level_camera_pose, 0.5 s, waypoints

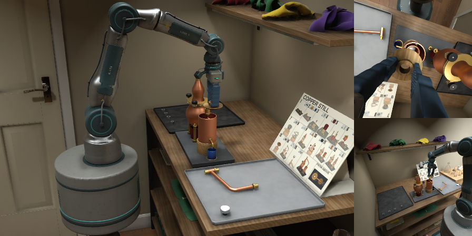R 139 566 1669, -1 100 9, -20 -9 98, 37. Base. Camera 825, -1 36 93, 100 2 0
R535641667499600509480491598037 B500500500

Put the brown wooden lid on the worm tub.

R529643671500600510480491597026
